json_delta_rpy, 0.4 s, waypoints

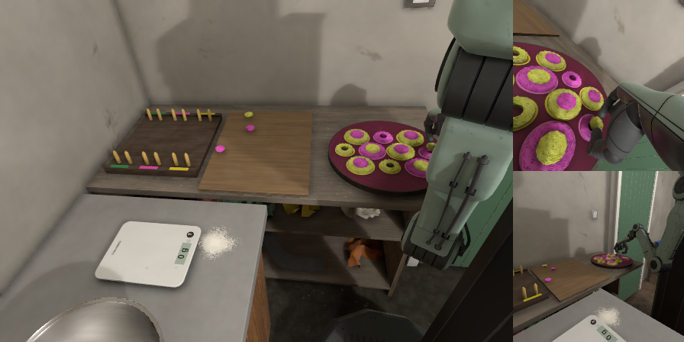R -17 -448 45, 0 0 -100, 25 -97 0, 14, tips 22 33 129, 23 78 131, 8 54 76, -13 52 68. Base. Camera 251 389 642, 24 -72 -66, -97 -25 -8

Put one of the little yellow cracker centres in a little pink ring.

{"arm": {"position": {"x": 1.3, "y": 0.3, "z": -10.7}, "grip": 0.00, "thumb": {"thumb_x": -0.2, "thumb_y": 4.8, "thumb_z": -2.3}, "index": {"index_x": 1.0, "index_y": -5.7, "index_z": -2.3}, "middle": {"middle_x": 0.0, "middle_y": -0.8, "middle_z": 0.6}, "ring": {"ring_x": 0.0, "ring_y": -0.8, "ring_z": 0.3}}, "base": {"forward": 0.0, "left": 0.1, "turn_left": 0.0}}
